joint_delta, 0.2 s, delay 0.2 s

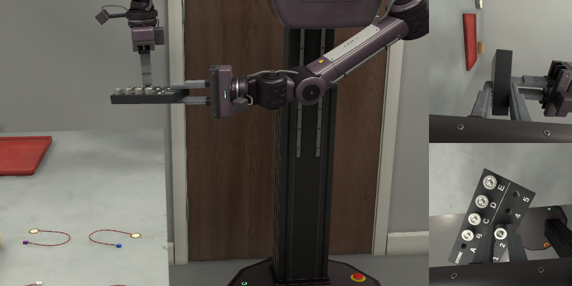R joints 7 134 -35 124 -44 25 -152, 309 -464 183, 1 5 -100, -100 0 -1, 17. L joints 67 -15 -119 62 25 19 -11, 349 -396 159, -17 -98 -4, -1 -4 100, 22. Torso joints 790. Camera 1786 -433 533, -94 8 -32, 8 100 -1

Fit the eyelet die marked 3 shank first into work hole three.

R513497481497512508491483 L487499504491516512498478
